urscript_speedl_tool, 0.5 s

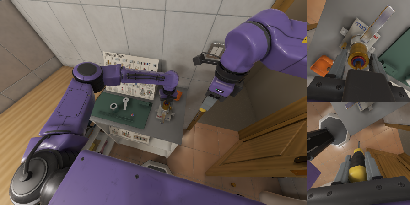R 194 302 215, 0 100 0, 55 0 83, 30. L 81 545 378, 0 100 0, -99 0 -16, 52. Base. Head 14 54. Camera 660, 0 81 58, 100 0 0

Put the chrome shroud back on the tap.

speedl(in_tool([0.000, 0.000, 0.000, 0.00, 0.00, 0.00]), a=5) # right
rq_move(200) # right
speedl(in_tool([-0.002, 0.013, -0.107, 0.00, 0.00, -0.14]), a=5) # left
rq_move(113) # left
set_base([0.000, 0.000, 0.000])
set_head([0.00, 0.00])
